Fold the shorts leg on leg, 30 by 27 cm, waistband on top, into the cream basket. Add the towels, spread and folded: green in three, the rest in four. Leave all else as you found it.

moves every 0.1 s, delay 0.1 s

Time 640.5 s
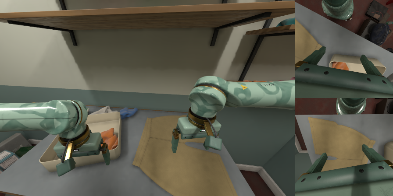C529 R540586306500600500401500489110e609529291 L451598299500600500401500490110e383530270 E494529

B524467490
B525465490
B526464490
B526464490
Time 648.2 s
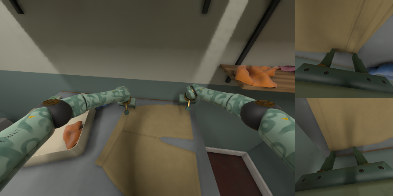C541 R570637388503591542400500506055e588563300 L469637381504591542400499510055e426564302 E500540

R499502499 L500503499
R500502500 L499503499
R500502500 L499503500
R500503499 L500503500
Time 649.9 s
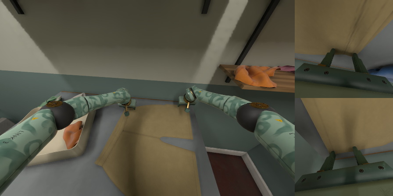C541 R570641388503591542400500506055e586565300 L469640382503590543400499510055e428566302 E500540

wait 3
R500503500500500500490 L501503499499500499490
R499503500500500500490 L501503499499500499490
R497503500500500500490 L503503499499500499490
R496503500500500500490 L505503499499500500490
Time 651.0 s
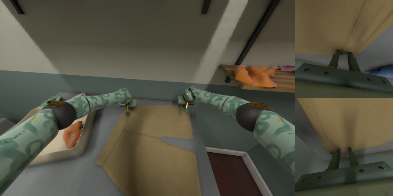C541 R569641388503590543400500507026e586565300 L471640381503590543400499510026e429566303 E500540

R494503500500500500490 L507503499499500499490
R495503500500500500492 L506503499500500499492
R497503500499499500494 L506503499500500499492
R497504500499499500495 L505503499499501499495
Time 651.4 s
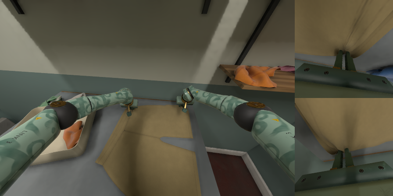C541 R567641388504590543400501507007e585565301 L473640381503590543400499509006e430567303 E500540

R498504500500500501500
L503504500500500499500
hold
L503503500
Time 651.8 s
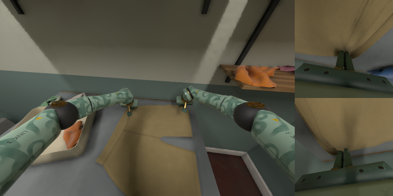C541 R566641388503590543400500507005e584565301 L473640381503590543400499509004e431567303 E500540

L503503500499500499490
hold
hold
R498496498499500500500 L503497498500501499500
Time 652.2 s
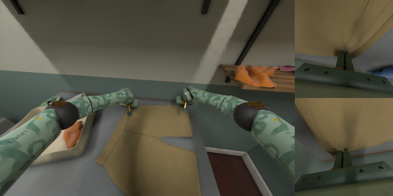C541 R566641388503590543400500507005e584565301 L473640381503591542400499509003e431567303 E500540

R498487496 L502490497500502499500
R499476494499502501500 L500483497500502499500
R499469491499502501490 L499478494499502499500
R498468488499502500500 L499479493499502499500
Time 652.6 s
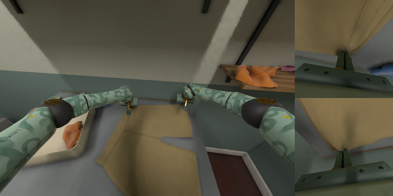C541 R566635386503591542400500508003e588561300 L473636380505591542401500511003e427564302 E500540

R498469486500502500500 L498482494500502500500
R497469484500502500500 L498484494
R497469483499502500500 L499484493500501500500
R497470482499502500500 L499485493
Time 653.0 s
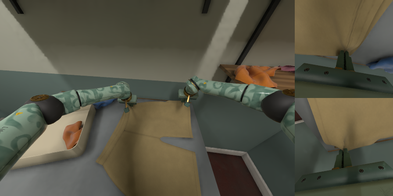C541 R564620380505591542401500511002e597551298 L473627377506591542401501514003e422560302 E500540

R496470481500502500500 L498486493500501500500
R496471481500502500500 L498487493500501500500
R497471481499502500500 L499487492
R496472480499502500500 L498487492500501500500
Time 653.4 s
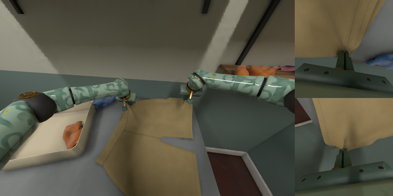C541 R563607372506591542401500514002e603543295 L472622374507591542401501515003e417557302 E500540

R496473479499502500500 L498487491500502500500
R496474478499502500500 L498488491499502500500e492489498
R495473478500502500500 L498488491500502500500
R496474477500502500500 L499488491
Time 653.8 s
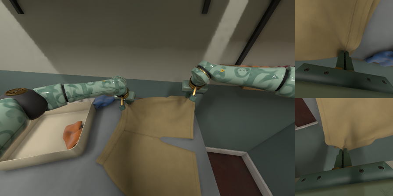C541 R561596363507591541401500517002e607535291 L471616370508591541402501518003e413553301 E500540

R495475476499502500500 L498488491500501500500
R495475476 L498489490499502500500
R495476476499502500500 L498490490
R496481480 L499492492500501500500
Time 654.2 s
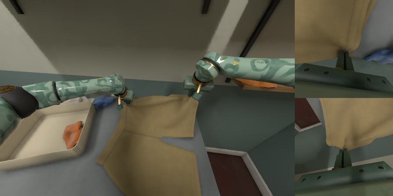C541 R559585353508591541402500519002e611529287 L471612366509591541402501520003e410550299 E500540

R498488487 L499495495
R499494494 L499498498
hold
R500499499
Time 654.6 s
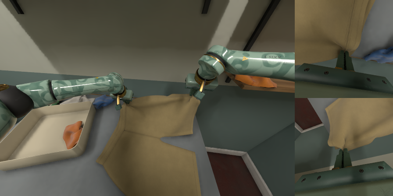C541 R558581349508591541402500520002e612526285 L470610365509591541402501520003e408548299 E500540

hold
hold
hold
hold
hold
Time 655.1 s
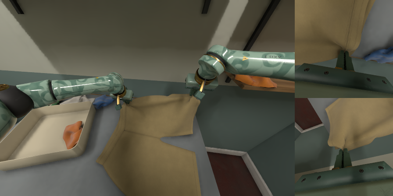C541 R558581349508591540402500520002e612525285 L470610365509591541402501520003e408548299 E500540

hold
B495501500
B483504500
B469507500
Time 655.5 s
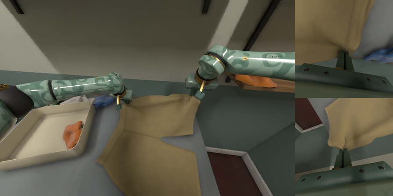C541 R558581348508591540402500520002e612525284 L470610364509591541402501520003e408548298 E500540

B457509499
B449511500
B444512500
B442512500
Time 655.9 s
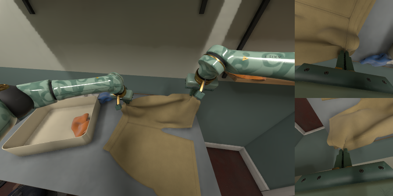C541 R558581349508591541402500520002e612525285 L470610365509591541402501520003e408548299 E500540

B444512500
B451511500
B461509500
B473506500
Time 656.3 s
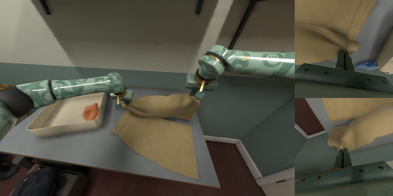C540 R558581349508591541402500520002e612526286 L470610365509590541402501520003e408548299 E500540

B486503500
hold
hold
hold
